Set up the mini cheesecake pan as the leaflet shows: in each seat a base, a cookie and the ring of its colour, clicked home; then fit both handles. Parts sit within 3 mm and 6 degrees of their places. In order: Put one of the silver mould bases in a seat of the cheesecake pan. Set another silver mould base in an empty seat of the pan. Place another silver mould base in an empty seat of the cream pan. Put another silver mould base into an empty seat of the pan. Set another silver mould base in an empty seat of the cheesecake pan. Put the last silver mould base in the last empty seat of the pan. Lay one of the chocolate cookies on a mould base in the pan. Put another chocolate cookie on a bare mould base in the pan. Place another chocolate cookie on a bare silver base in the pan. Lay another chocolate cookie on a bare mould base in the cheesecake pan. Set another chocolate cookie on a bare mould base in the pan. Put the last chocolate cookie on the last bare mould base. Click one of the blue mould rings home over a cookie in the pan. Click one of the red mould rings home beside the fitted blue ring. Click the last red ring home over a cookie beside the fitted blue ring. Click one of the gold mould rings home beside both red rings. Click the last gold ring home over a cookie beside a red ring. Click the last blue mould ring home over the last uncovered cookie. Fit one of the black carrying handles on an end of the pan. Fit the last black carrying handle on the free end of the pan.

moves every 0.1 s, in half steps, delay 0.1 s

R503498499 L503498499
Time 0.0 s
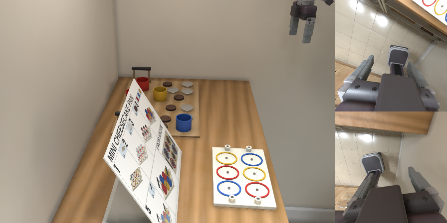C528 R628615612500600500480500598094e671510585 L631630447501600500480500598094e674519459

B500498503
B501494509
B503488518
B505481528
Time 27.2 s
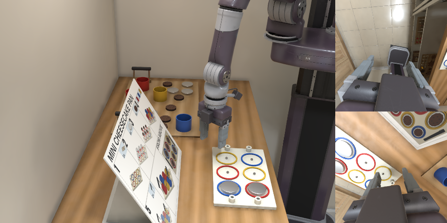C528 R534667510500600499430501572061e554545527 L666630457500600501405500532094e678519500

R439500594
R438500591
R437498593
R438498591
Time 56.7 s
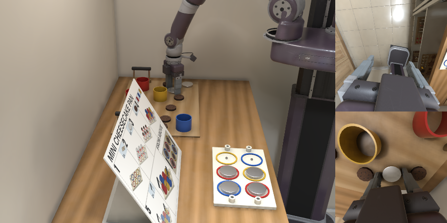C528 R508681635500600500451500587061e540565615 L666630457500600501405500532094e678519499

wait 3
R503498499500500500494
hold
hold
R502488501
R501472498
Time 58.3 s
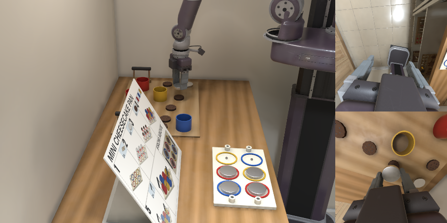C528 R515667612500600501452499587050e542547601 L666630457500600501405500532094e678519499

R538498391
R538498391
R538498391
R537498393
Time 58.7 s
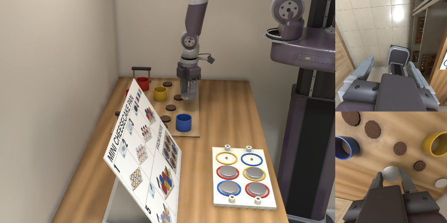C528 R522667589500600501452499587050e543544586 L666630457501600501405500532094e678519499

R538498391
R538498391
R536498390
R536498390e529500416
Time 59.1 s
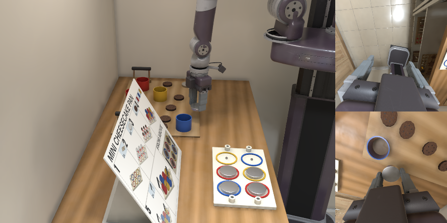C528 R529667566500600501452499587050e545542568 L666630457501600501405500532094e678519499

R536498390e537504419
R536498390
R536498390
R536498390
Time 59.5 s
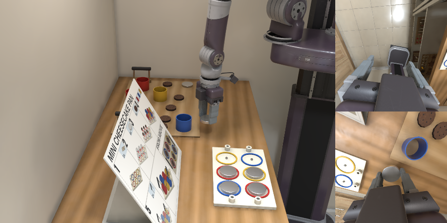C528 R536667543500600501452499587050e552542550 L666630457500600501405500532094e678519500

R536500390
R535502392
R534512398
R529522412
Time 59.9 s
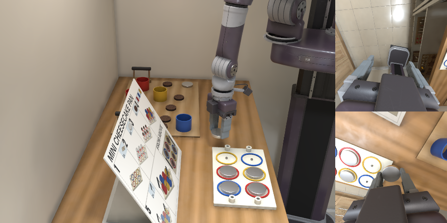C528 R544668519499600501452499587050e560544535 L666630457500600501405500532094e678519500

R521534439
R512538467
R505530489
R501518498
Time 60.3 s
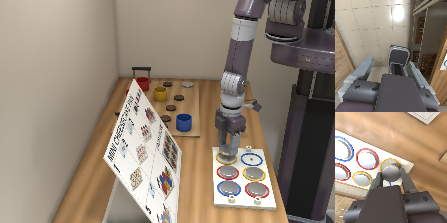C528 R548674506500600500451500587050e564552526 L666630457500600501405500532094e678519500

hold
R502500501
hold
hold
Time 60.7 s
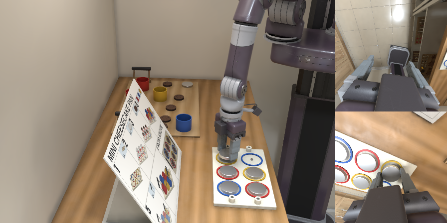C528 R548677505500600500451500587050e563554526 L666630457500600501405500532094e678519500

hold
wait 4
R502504504
R503510507
R499512504
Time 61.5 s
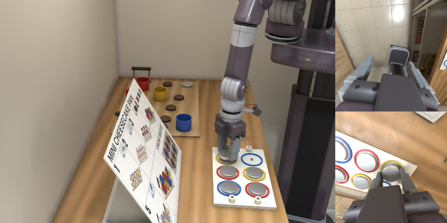C528 R548678506500600500451500587050e563555526 L666630457500600501405500532094e678519500

R497510501
R499508502
R502504501
R502502501
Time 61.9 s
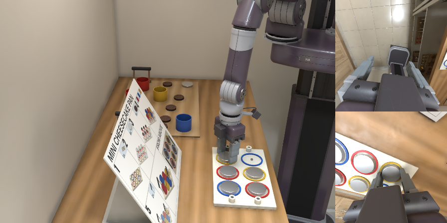C528 R548680506500600500451500587050e562557525 L666630457500600501405500532094e678519500

hold
hold
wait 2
R501498503500500500511
hold
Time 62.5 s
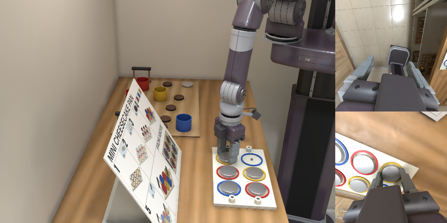C528 R548680506500600500451500587050e562558525 L666630457500600501405500532094e678519500

R502500501
hold
hold
hold
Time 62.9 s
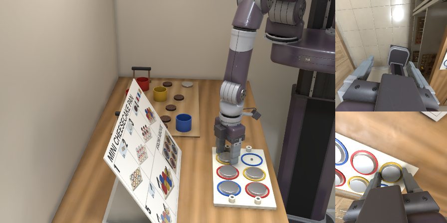C528 R548681506500600500451500587061e562558525 L666630457500600501405500532094e678519500

R502490501
R501480503
R501460510
R497446522500498500500
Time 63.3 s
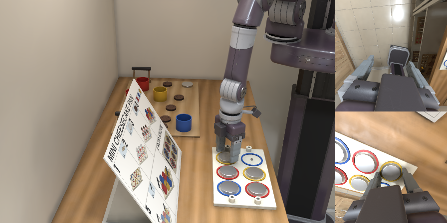C528 R548678506500600500451500587061e563556525 L666630457500600501405500532094e678519500

R492446552
R487456585
R484474604501498498500
R481490612
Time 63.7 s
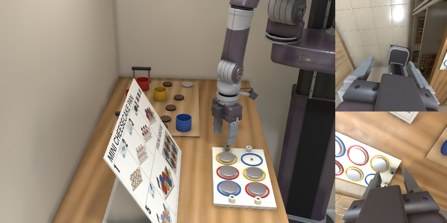C528 R546668519500600499450501587061e562545533 L666630457500600501405500532094e678519500

R482498615502498501500
R482500615502498501500
R483498613
R484498616
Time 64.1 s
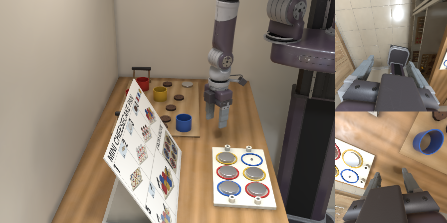C528 R542667542500600499449500586061e554542547 L666630457500600501405500532094e678519500

R484500616500498500500
R483500613
R480498611500498500500
R476496613502498501500
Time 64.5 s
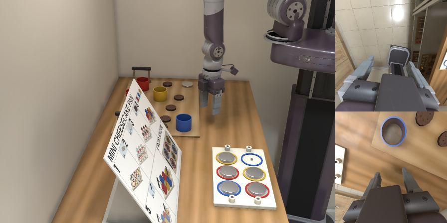C528 R539668566500600499448501586061e545541565 L666630457500600501405500532094e678519500

R476494613503498499500
R478494614503498499500
R476496613
R475496615502498501500
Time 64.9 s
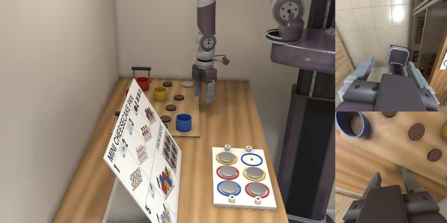C528 R535668590500600499447501585061e542541586 L666630457500600501405500532094e678519500

R475496615
R475496618502498501500
R475496618503498499500
R476496616503498499500
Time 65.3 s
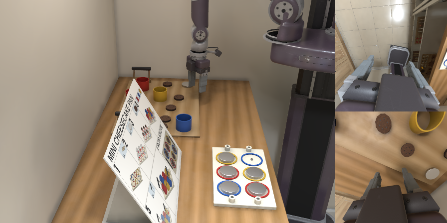C528 R531668614500600500446500584061e538541608 L666630457500600501405500532094e678519500

R474494617500498500500
R473494614
R483500606501498503500
R486504594
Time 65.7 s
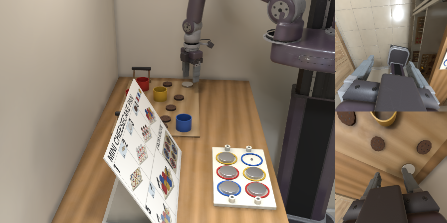C528 R526668637500600499445501583061e543544622 L666630457500600501405500532094e678519500

R490508570
R494510546503498499500
R497508522
R500504507
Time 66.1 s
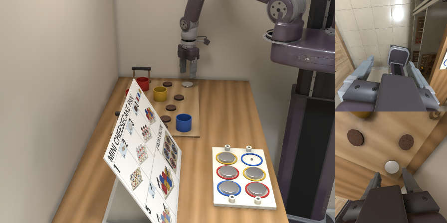C528 R524669651500600499443501582061e546549630 L666630457500600501405500532094e678519500

hold
R503500499
hold
hold
R503518499
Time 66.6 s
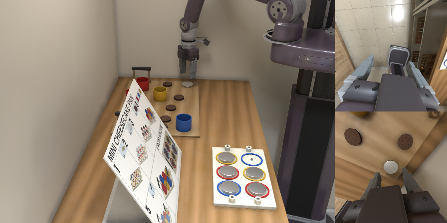C528 R524670651500600500443500582061e546550630 L666630457500600501405500532094e678519500

R504536498
R504542498
R503538499
R503528499
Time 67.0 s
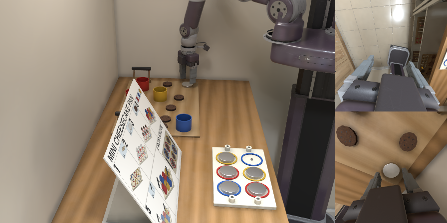C528 R524677651500600500443500582061e545555631 L666630457500600501405500532094e678519500

R503520499
R503510499
R502504501
hold
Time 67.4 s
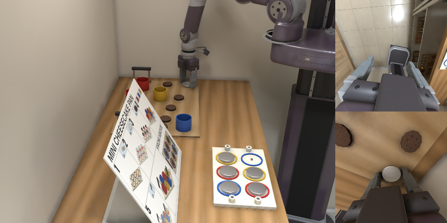C528 R524681651500600500443500582061e544560632 L666630457500600501405500532094e678519500

hold
R501498498
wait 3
R502498501500500500484
hold
